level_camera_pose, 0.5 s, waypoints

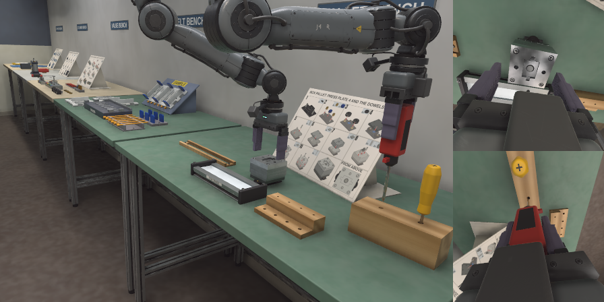R 362 161 720, 0 100 0, -76 0 -65, 46. L 140 306 1029, 0 100 0, 59 0 -81, 94. Base. Camera 408, 1 29 96, 100 -4 0
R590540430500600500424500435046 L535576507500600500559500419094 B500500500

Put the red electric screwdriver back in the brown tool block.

R590543430500600500424500435036 L535577507500600500559500419094
